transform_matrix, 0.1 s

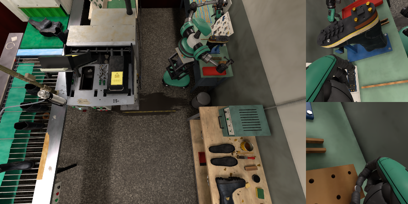R 557 -343 821, 0 0 -100, 91 42 0, 2, tips 18 34 106, 19 58 107, 7 44 70, -10 40 62, -21 39 56. L 492 241 1125, -1 24 -97, -2 97 24, 71, tips 15 12 123, 15 -104 124, 6 -43 74, -10 -40 66, -21 -39 59. Base. Camera -930 -908 2448, 11 25 -96, 93 -38 1
right matrix: -0.416 0.910 0.002 0.557 0.910 0.416 0.004 -0.343 0.003 0.003 -1.000 0.821; gripper: 0.002; thumb: 0.018 0.034 0.106; index: 0.019 0.058 0.107; middle: 0.007 0.044 0.070; ring: -0.010 0.040 0.062; little: -0.021 0.039 0.056
left matrix: -1.000 -0.016 -0.008 0.492 -0.017 0.971 0.240 0.241 0.004 0.240 -0.971 1.125; gripper: 0.071; thumb: 0.015 0.012 0.123; index: 0.015 -0.104 0.124; middle: 0.006 -0.043 0.074; ring: -0.010 -0.040 0.066; little: -0.021 -0.039 0.059
base: 0.000 0.000 0.000

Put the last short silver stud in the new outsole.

right matrix: -0.417 0.909 -0.003 0.556 0.909 0.417 0.001 -0.344 0.002 -0.002 -1.000 0.819; gripper: 0.000; thumb: 0.019 0.038 0.104; index: 0.020 0.053 0.105; middle: 0.007 0.044 0.067; ring: -0.010 0.040 0.059; little: -0.020 0.039 0.054
left index: 0.016 -0.105 0.124; little: -0.021 -0.040 0.059
